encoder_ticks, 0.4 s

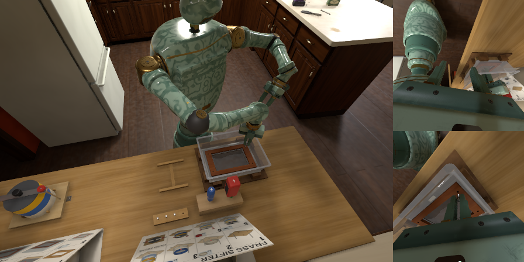R joints 86 1 -101 82 -133 100 -74, 441 32 72, 5 -11 -99, 81 59 -2, 8. L joints 22 72 -27 126 121 -84 -58, 341 249 136, -2 -55 -83, 87 -42 26, 57. Torso joints 356. Base. Camera 721 -485 854, -50 36 -78, 61 79 -2
3025,2063,896,2980,531,3185,1210,8,2293,2872,1744,3477,3427,1094,1384,57,356,0,0,2048

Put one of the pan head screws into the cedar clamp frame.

3010,2058,887,2967,524,3170,1214,0,2294,2871,1744,3475,3428,1092,1384,57,356,0,0,2048
